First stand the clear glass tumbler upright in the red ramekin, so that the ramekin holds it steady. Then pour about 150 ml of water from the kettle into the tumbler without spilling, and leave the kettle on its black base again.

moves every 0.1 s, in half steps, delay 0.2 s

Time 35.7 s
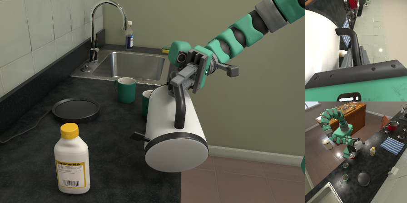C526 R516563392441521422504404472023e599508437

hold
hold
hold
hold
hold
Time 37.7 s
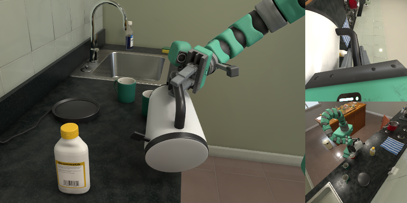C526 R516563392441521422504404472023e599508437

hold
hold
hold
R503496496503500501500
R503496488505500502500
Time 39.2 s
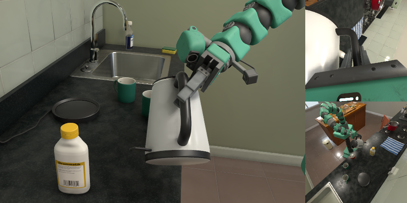C526 R518561372439552440507429430023e603488418

R438490538532496507500
R423496561531496505500
R416500575530498503500
R417502577529498504500
R418504579528498507500
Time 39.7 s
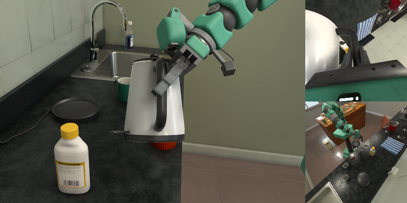C526 R501560382440565454513451414023e588480411

R419504581528498507500
R420506578529498504500
R420506583529498504500
R422510582527498505500
R424512583525498506500
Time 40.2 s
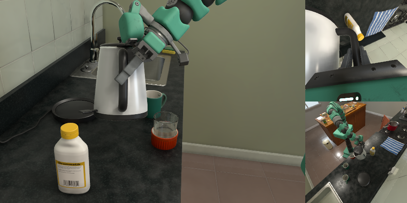C526 R479563402439571465519470407023e568483412

R425514585523498507500
R426514586523498507500
R429520587522500505500
R430522585522500505500e427554506
R434528585520500506500e431560518
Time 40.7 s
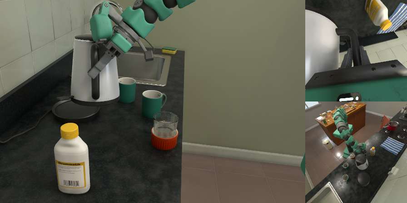C526 R459569422439574472525484404023e548496414

R441536581516500506500e444564531
R450542572511500504500e455572541
R459548562508500503500e465578543
R467550551e475578536
R477548540507500505500e484572527
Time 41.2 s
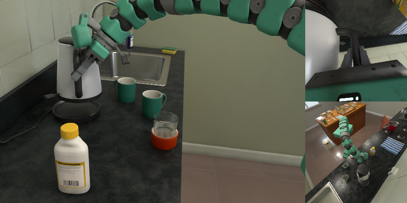C526 R443581440439575475528491404023e532518423

R487540528e493554517
R494526520
R502514513
hold
hold
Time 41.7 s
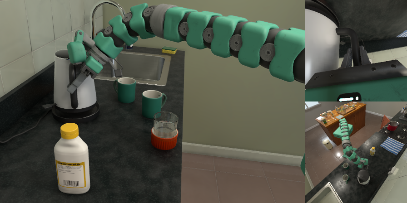C526 R439592445438574475528492405023e529534428

R503488505
R502490504510500502500
R502490504511500504500
hold
hold
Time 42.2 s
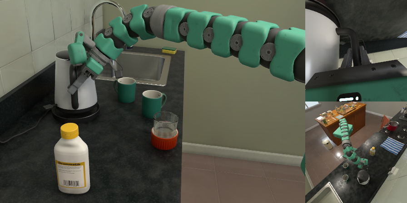C526 R439592446438574477528494404023e529533427

R503494501507500501500
R503492501510500502500
hold
hold
hold
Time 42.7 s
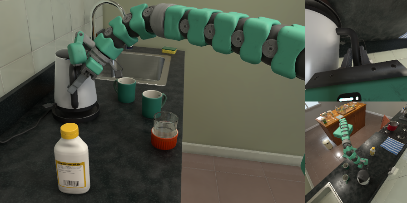C526 R439592446437575478528495404023e530531427

hold
R501490502508500503500
hold
R501490502
hold
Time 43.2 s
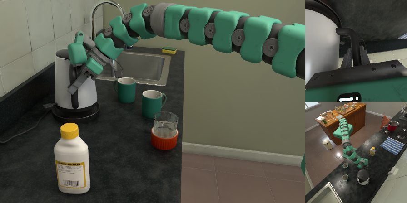C526 R439592445438575478528495404023e529531427

hold
hold
hold
hold
hold
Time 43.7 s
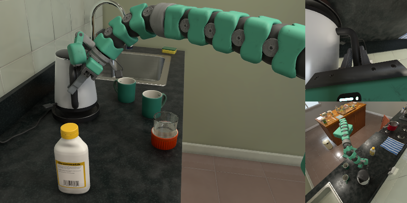C526 R439592446438575478528495404023e529531427

hold
hold
hold
hold
hold
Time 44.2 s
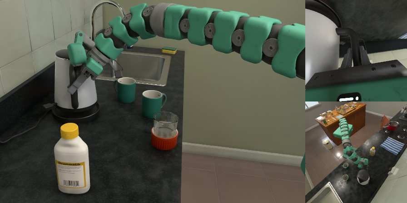C526 R439592446438575478528495404023e529531427

hold
hold
hold
hold
hold
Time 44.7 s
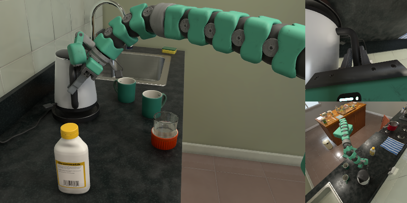C526 R439592446438575478528495404023e529531427

hold
hold
hold
hold
hold
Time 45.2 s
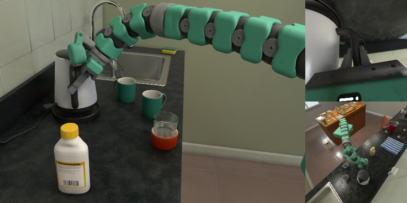C526 R439592446438575478528495404023e529531427

hold
hold
R502498504
R502504504506500504500
R502508504504500505500
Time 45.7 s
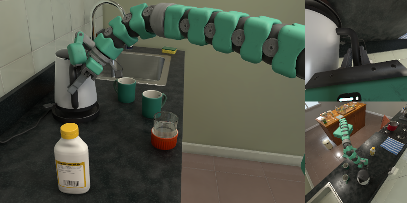C526 R439593446437575478528496404023e529532427

R502508504
R502506504505500502500
R502504504504500500500
R502500504504500503500
R501498502504502503500
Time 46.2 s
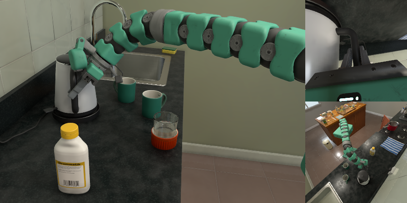C526 R439597446438575476529494404023e529536428

hold
R503496501
R503494501
hold
R503494501501500502500
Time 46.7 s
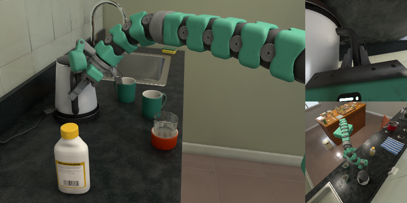C526 R439598446437575477528495404023e529536427

hold
hold
R501496502
hold
hold
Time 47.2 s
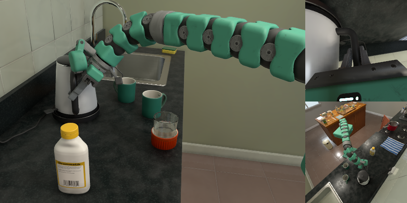C526 R439598446437575477528495404023e529536427

hold
hold
hold
R501498502
hold
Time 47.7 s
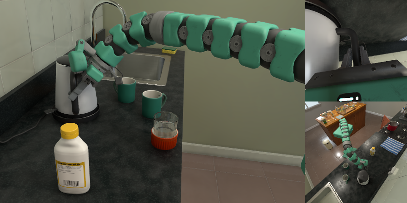C526 R439598446437575478528495404023e529536427

R503498501
hold
hold
hold
hold
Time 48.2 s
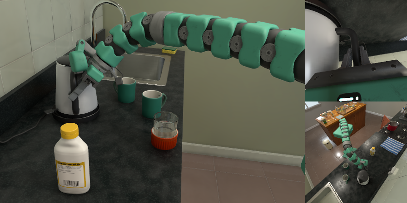C526 R439598446437574477528495404023e529536427

hold
hold
R503492501508500503500
hold
hold
